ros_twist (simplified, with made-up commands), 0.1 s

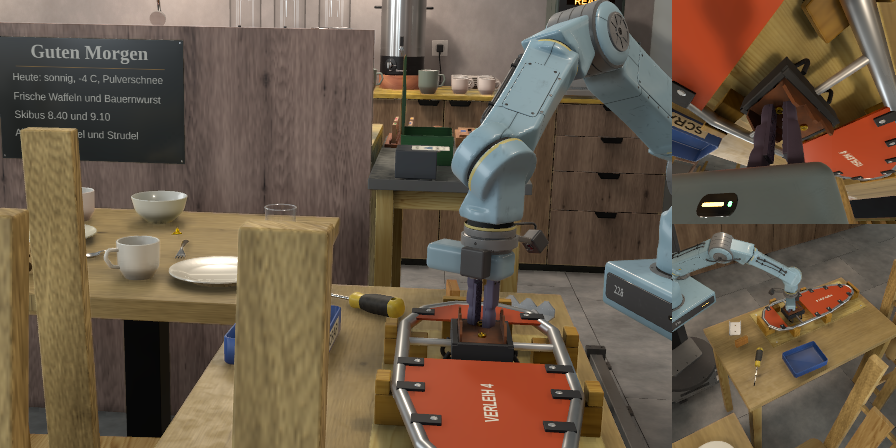R 598 328 74, 1 0 -100, -63 78 0, 9. Base. Camera 1077 1418 445, -25 -95 -21, -97 25 2

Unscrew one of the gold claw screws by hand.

twist: {linear: {x: -0.001, y: -0.011, z: 0.000}, angular: {x: -0.05, y: -0.01, z: 2.05}}
gripper: {position: 0.000}
cmd_vel: {linear: {x: 0.000, y: 0.000}, angular: {z: 0.00}}
